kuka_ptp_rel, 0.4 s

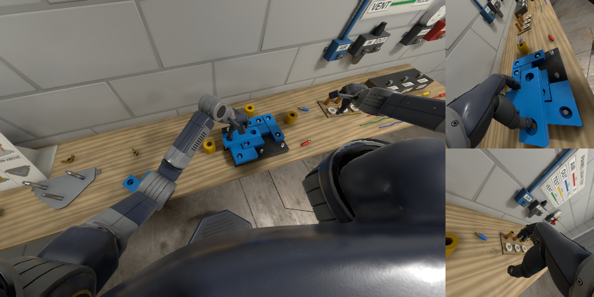R joints 98 104 -121 92 29 -24 84, 412 -651 201, 20 -27 -94, 75 -57 33, 68, tips 15 5 125, 24 88 126, 7 88 126, -10 40 66, -22 39 59. L joints -25 44 -29 72 29 -75 -11, 452 -202 127, -1 0 -100, -42 91 0, 72, tips 15 -3 125, 23 -86 126, 7 -93 125, -10 -42 56, -22 -42 51. Torso joints 667. Base. Head -17 60. Camera 97 -23 661, 47 -15 -87, -30 -96 0

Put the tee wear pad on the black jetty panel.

R: PTP_REL {A1 0.01, A2 -0.02, A3 0.03, A4 0.05, A5 -0.04, A6 -0.05, A7 0.01}
L: PTP_REL {A1 -10.70, A2 6.69, A3 -2.50, A4 -11.43, A5 -1.67, A6 6.13, A7 8.56}
L: GRIP(56.9)
